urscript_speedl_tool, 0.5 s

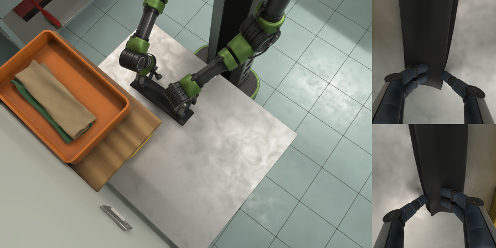R -175 1301 586, -9 99 -12, -63 -15 -76, 24, tips 0 -21 145, 12 21 146, -12 20 147. L -12 1301 452, -10 99 -12, 63 15 76, 24, tips 0 21 145, 12 -20 147, -12 -20 147. Base. Camera 2141, 0 96 28, 100 0 0

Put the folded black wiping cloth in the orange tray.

speedl(in_tool([0.000, 0.013, 0.002, -0.12, 0.00, 0.00]), a=5) # right
rq_move(238) # right
set_thumb([0.000, 0.011, 0.001]) # right
set_index([0.000, -0.014, 0.000]) # right
set_middle([0.000, -0.015, 0.000]) # right
speedl(in_tool([-0.001, -0.013, 0.002, 0.12, -0.01, 0.00]), a=5) # left
rq_move(240) # left
set_thumb([0.000, -0.013, 0.000]) # left
set_index([0.000, 0.015, 0.000]) # left
set_middle([0.000, 0.015, 0.000]) # left
set_base([0.000, 0.000, 0.000])
